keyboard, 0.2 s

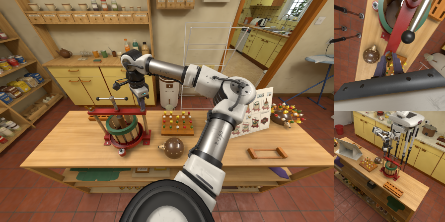R -128 375 427, 0 100 0, -57 0 82, 19. Base. Head 0 44. Camera 667, 0 69 72, 100 0 0

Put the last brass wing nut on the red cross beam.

> d2 f3 w1 x19
